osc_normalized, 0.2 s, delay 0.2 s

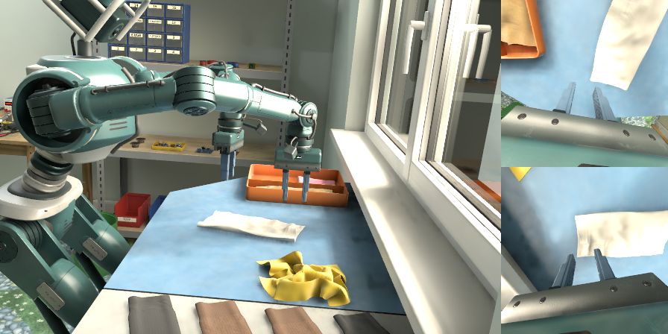R 577 -60 841, 1 1 -100, -100 3 -1, 36. L 393 60 847, -1 -4 -100, -23 -97 4, 34. Base. Camera 521 -1224 1242, -5 96 -28, 100 7 6

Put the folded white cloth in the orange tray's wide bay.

[-0.030, -0.088, 0.008, 0.014, -0.007, 0.220, 0.35, 0.028, -0.007, -0.005, -0.005, -0.006, -0.152, 0.29, 0.000, 0.000, 0.000]
